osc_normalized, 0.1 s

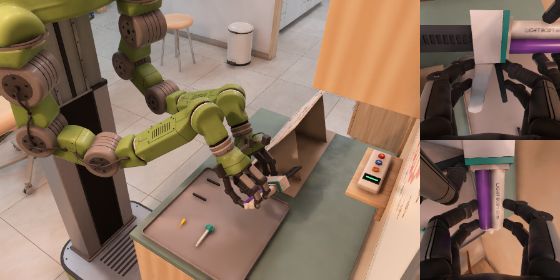R 601 0 918, 61 -1 -79, 78 -15 61, 34, tips 18 -23 146, 18 26 146, -18 27 146, -18 -24 146. L 578 97 883, 57 -22 -80, -26 -96 8, 34, tips 19 22 145, 18 -28 146, -18 -35 147, -18 31 145. Base. Camera 850 -582 1597, -43 66 -61, 83 55 0

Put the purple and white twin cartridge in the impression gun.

[0.003, 0.017, 0.000, 0.000, 0.000, 0.000, 0.70, 0.000, 0.000, 0.000, 0.000, 0.000, 0.000, 0.000, 0.000, 0.000, 0.000, 0.000, 0.000, 0.002, 0.002, 0.000, 0.007, 0.002, -0.021, 0.69, 0.000, 0.000, 0.000, 0.000, 0.000, 0.000, 0.000, 0.000, 0.000, 0.000, 0.000, 0.000, 0.000, 0.000, 0.000]
